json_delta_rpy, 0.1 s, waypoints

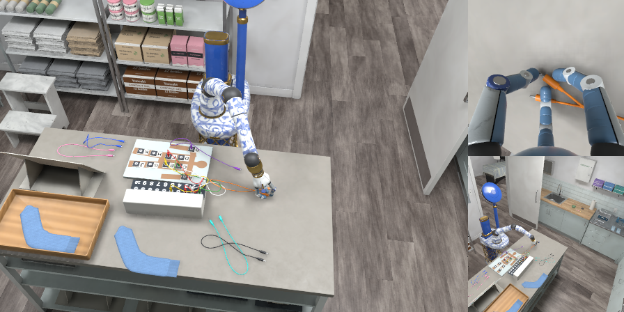R 590 361 19, 9 37 -93, -24 -89 -38, 24, tips 0 -20 147, 17 10 146, -17 9 146. Base. Camera 1857 306 1796, -64 -6 -76, -11 99 1

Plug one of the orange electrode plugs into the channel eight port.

{"arm": {"position": {"x": -0.9, "y": -7.9, "z": -1.3}, "rotation": {"roll": -0.1, "pitch": 0.0, "yaw": 0.0}, "thumb": {"thumb_x": 0.0, "thumb_y": -0.1, "thumb_z": 0.0}, "index": {"index_x": 0.3, "index_y": 0.9, "index_z": 0.1}, "middle": {"middle_x": 0.1, "middle_y": 0.8, "middle_z": 0.5}}, "base": {"forward": 0.2, "left": 0.0, "turn_left": 0.0}}
